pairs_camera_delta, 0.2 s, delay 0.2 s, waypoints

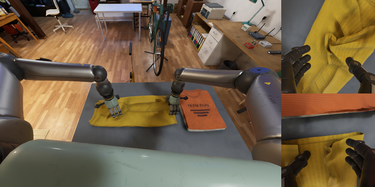R 242 120 761, 1 75 66, 5 65 -75, 79, tips 0 -49 145, 23 48 146, 0 48 147, -23 47 147. L -178 110 674, 3 62 79, -45 -70 56, 79, tips 0 49 145, 23 -47 147, 0 -47 146, -23 -48 147. Base. Head 5 55. Camera 735, 0 -57 -82

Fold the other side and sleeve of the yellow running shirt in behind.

R: position x=+0 y=+0 z=+0 rotation rx=+0.9 ry=+0.1 rz=+0.0 grip=-1 thumb thumb_x=+0 thumb_y=+0 thumb_z=+0 index index_x=+0 index_y=+0 index_z=+0 middle middle_x=+0 middle_y=+0 middle_z=+0 ring ring_x=+0 ring_y=+0 ring_z=+0 | L: position x=-10 y=-6 z=+9 rotation rx=+0.8 ry=+7.4 rz=+10.7 grip=-28 thumb thumb_x=+0 thumb_y=-13 thumb_z=+0 index index_x=+0 index_y=+16 index_z=+0 middle middle_x=+0 middle_y=+16 middle_z=+0 ring ring_x=+0 ring_y=+16 ring_z=+0 | base forward=+0 left=+0 turn_left=-0.1 | head pan=+0.0 tilt=-0.2
